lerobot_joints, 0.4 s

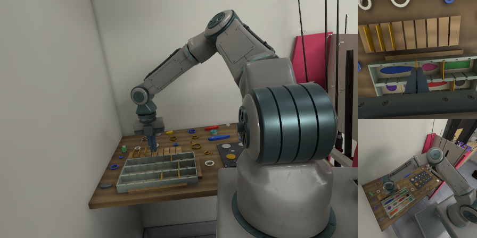R joints -97 -67 -124 92 -64 58 73, 433 -418 71, -1 0 -100, -98 -19 1, 1. Torso joints 536. Base. Camera 141 342 485, 21 -91 -35, -98 -18 -12
{"j1.pos": -97.0, "j2.pos": -67.0, "j3.pos": -124.2, "j4.pos": 91.7, "j5.pos": -64.0, "j6.pos": 58.4, "j7.pos": 72.9, "grip.pos": 1, "t1.pos": 536.1, "forward.pos": 0.0, "left.pos": 0.0, "turn_left.pos": 0.0}

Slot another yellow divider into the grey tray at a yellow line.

{"j1.pos": -96.2, "j2.pos": -66.3, "j3.pos": -124.8, "j4.pos": 95.6, "j5.pos": -65.0, "j6.pos": 56.5, "j7.pos": 75.3, "grip.pos": 0, "t1.pos": 536.1, "forward.pos": -0.1, "left.pos": 0.0, "turn_left.pos": 0.0}
